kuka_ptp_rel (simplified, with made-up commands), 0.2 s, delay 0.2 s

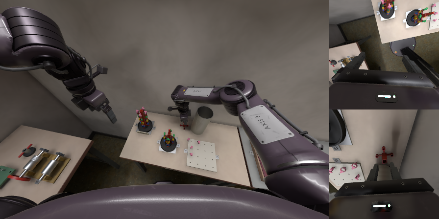R joints 84 6 -128 54 -65 10 -122, 562 -157 77, -2 -23 -97, 100 -9 0, 33. L joints 153 49 -136 125 -75 33 124, 394 242 404, 0 0 -100, -50 -87 0, 110. Torso joints 851. Base. Camera 132 1 756, 62 -1 -78, -2 -100 0

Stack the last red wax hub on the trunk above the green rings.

R: PTP_REL {A1 -0.73, A2 -0.52, A3 -0.30, A4 -1.21, A5 0.39, A6 0.17, A7 -0.31}
